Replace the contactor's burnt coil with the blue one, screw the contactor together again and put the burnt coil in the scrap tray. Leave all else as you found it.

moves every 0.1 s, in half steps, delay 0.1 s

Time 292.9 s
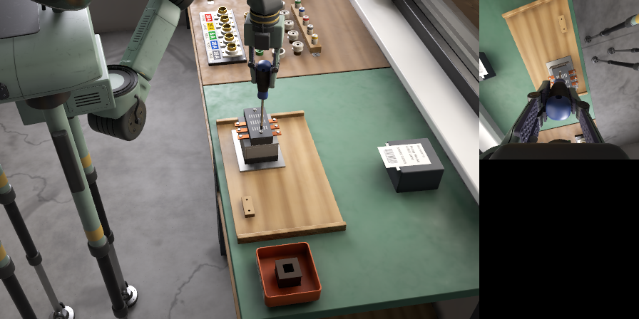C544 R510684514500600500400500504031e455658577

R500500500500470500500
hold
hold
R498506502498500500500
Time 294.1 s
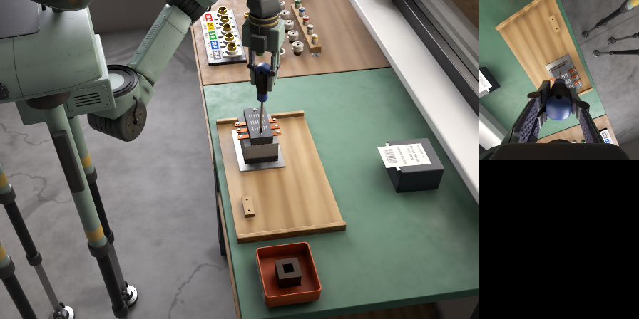C544 R509686514500600500415500552031e464668579

R498508498502614502500e502502500
R498508498502616502500e502502500
R498508498502618502500e502502500
R498508500502618502500e502502500
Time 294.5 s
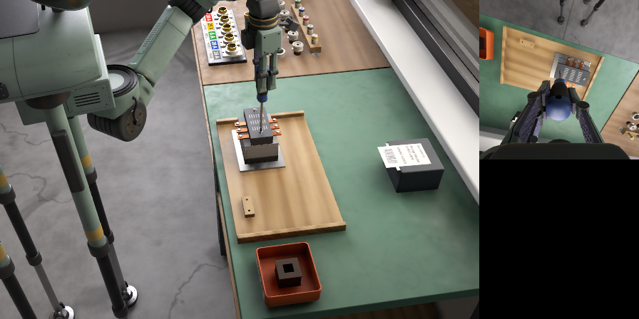C544 R509686513501600500469500595031e464668579

R498508500502618502500e500504502
R498508502502616502500e500504502
R498508502502614500500e498502504
R498508504502616500500e498502504
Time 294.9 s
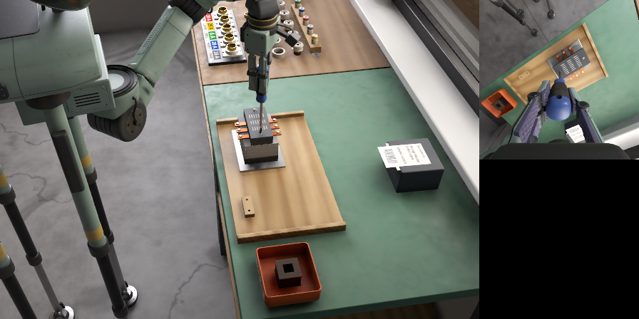C544 R508686513500600500559500581031e464668579

R498508504502616500500e498504504
R499508504502614500500e498504504
R499508504502616500500e498502504
R501508504502616500500e498502504
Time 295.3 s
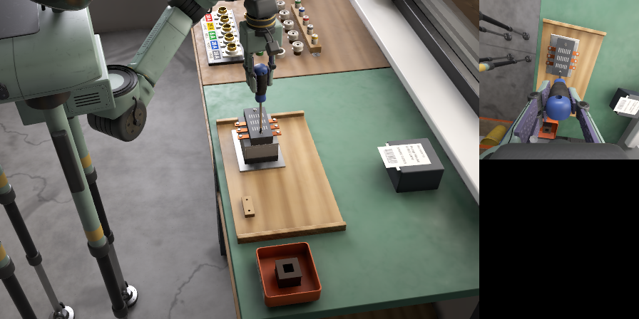C544 R508686513500600500599500512031e464669580

R501508504502618500500e498502504
R501508504502616500500e498504504
R501508504500616498500e498504504
R503508504500614500500e498504504
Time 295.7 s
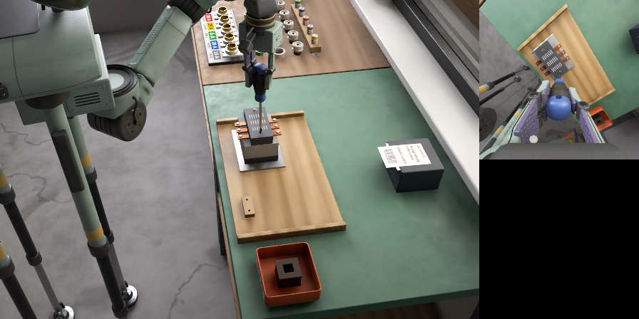C544 R508686514500600500576500435031e463669580

R504508502500616500500e498502504
R504508502500616500500e500504502
R504508501500610498500e500504502
R504508501500570500500e500504502
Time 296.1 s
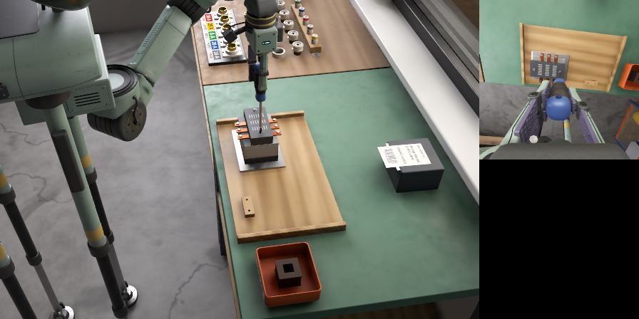C544 R508686515500600500514500401031e463669580

R502508500500530500500e500502502
hold
hold
R502502500
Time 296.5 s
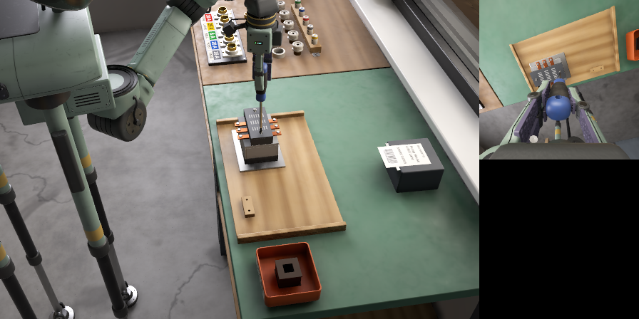C544 R508686515500600500483500401031e463669580

R502496500e494492499
R500492500e492490499
R500490500500496500500e490488499
R500494500500476500500
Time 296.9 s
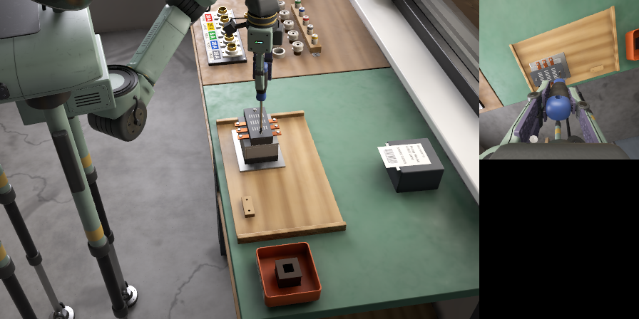C544 R508685515500600500483500401031e462667580

R500498500500448500500
R496500498500416500500
R496500498500392500500
R496500498500378500500e469470492
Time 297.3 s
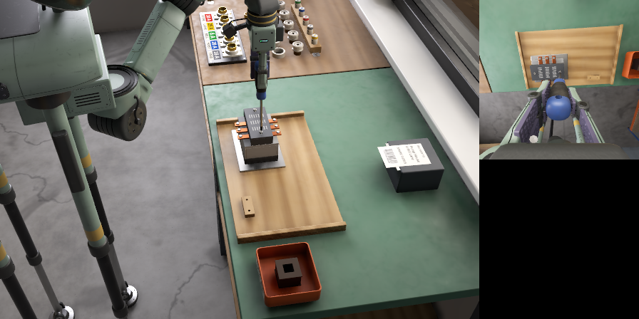C544 R508685515500600500517500402031e457662579

R499498496500376498500e494494497
R501500496500376498500e506502499
R501500496498378500500e504500499
R501500496498378500500e504502499
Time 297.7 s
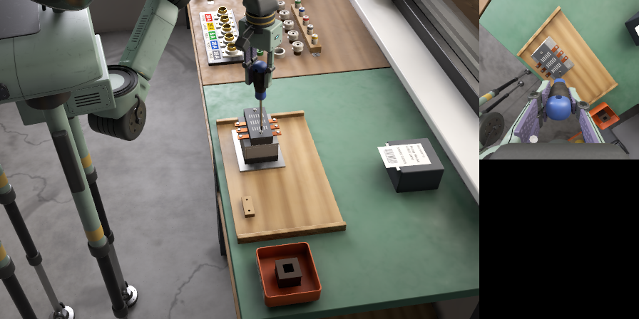C544 R508685514500600501592500461031e454658578

R502500496500374500500e506502499
R504500499500374500500e506500497
R504500499500374500500e504500499
R504500499500376500500e504500499
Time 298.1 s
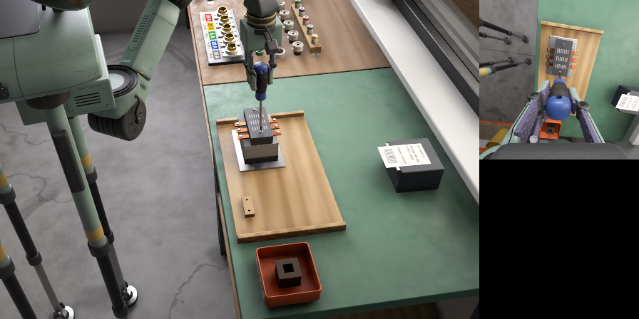C544 R508685513500600500588500548031e455658577

R504500499500378500500e504500499
R504500501500374500500e502502500
R502498502500378500500e502502500
R502498502500376500500e500502500
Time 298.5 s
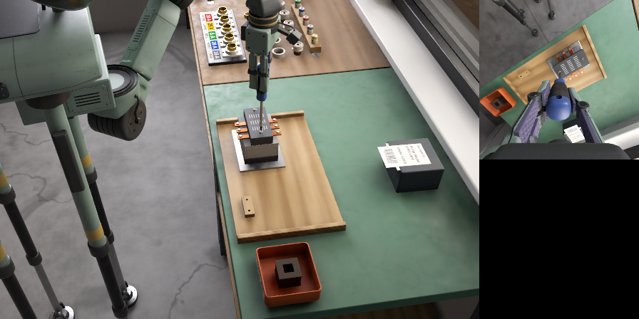C544 R509685513500600500517500599031e455658577

R502500502500376500500e500500500
R502500502500378500500e498500502
R501500504500376500500e498500502
R501500504500376500500e498500502
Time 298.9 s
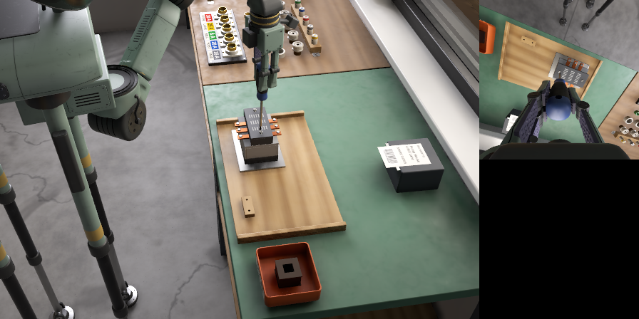C544 R509685514499600500443500582031e455658577

R501500504500384500500e498500502
R500498502500426500500e498500502
R498500500500472500500
hold
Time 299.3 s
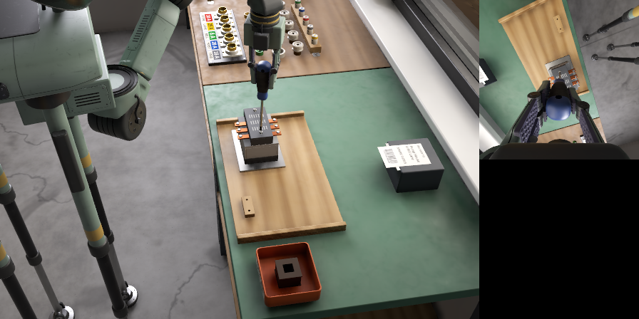C544 R509685514500600500402500518031e454658577

R500500500
hold
R502504500e508510503
R502508500500504498500e515518506
R500510498500524498500e523528509
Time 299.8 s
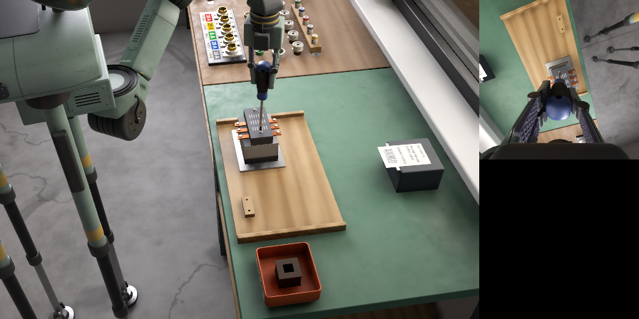C544 R510685514500600500402500518031e455659578

R500508498500552500500
R501508496500586500500
R501506496500610500500e542544503
R501506496500624500500e526528501
